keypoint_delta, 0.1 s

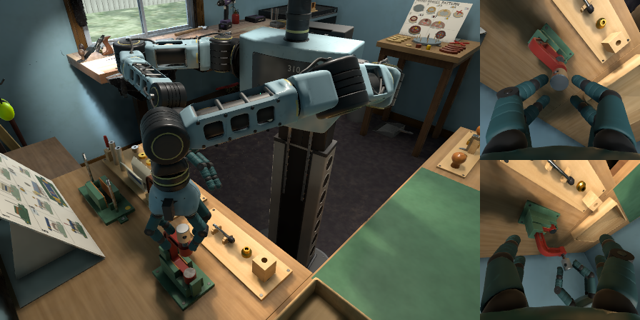R -120 464 545, 22 77 -60, 93 -35 -11, 112, tips 19 -66 131, 19 66 131, -19 66 131, -19 -66 131. L -113 455 400, 0 100 0, 100 0 -5, 33, tips 18 25 131, 19 -25 131, -19 -24 131, -19 25 131. Base. Camera 657, 0 57 82, 100 0 0

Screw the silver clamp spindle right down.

R500500500t500500500i500500500m500500500r500500500 L500500500496500500505500499t500498500i500503500m500502500r500498500 B500500500
